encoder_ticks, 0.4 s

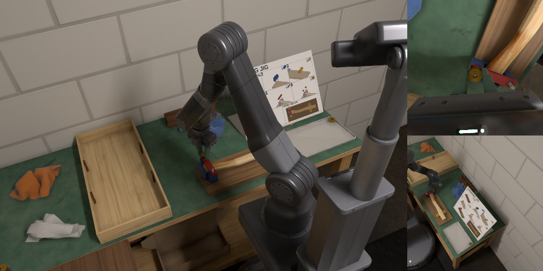R joints -29 40 104 0 36 91, 449 145 91, 0 0 -100, -88 -48 0, 27. Torso joints 492. Base. Camera -489 429 1050, 72 -22 -66, -36 -93 -7
1714,2499,3234,2046,2458,3084,27,492,0,0,2048

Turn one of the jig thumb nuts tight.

1715,2499,3236,2049,2453,3707,0,492,0,0,2048
